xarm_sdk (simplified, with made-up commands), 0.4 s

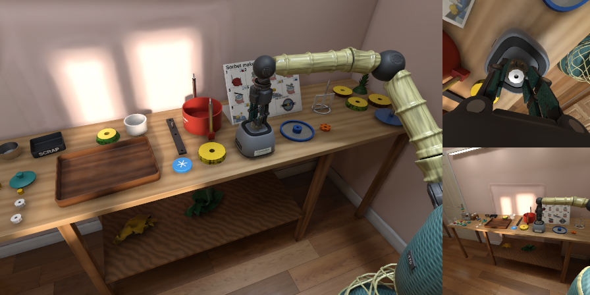R 799 -381 159, 1 0 -100, -86 52 -1, 38. Base. Camera 686 601 816, 20 -74 -65, -96 -28 2
arm.set_servo_cartesian([799.3, -381.0, 159.5, -179.5, 0.0, -121.2])
arm.set_gripper_position(286)
base.move(0.0, 0.0, 0.0)

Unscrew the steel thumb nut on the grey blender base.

arm.set_servo_cartesian([799.5, -381.0, 159.9, -179.6, 0.0, -171.7])
arm.set_gripper_position(290)
